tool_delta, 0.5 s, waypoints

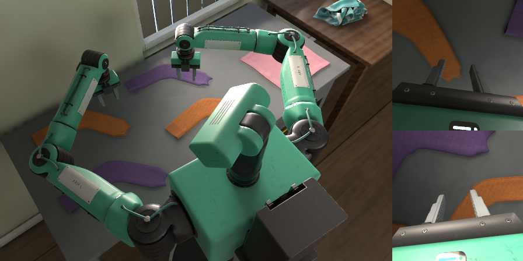R -55 965 927, -1 100 1, 100 1 -5, 50. L -361 976 821, 0 100 2, 83 -1 55, 50. Base. Camera 1842, -1 83 56, 100 2 0

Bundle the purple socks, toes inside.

R581574551501500536500 L593622539499523500500 B500500500
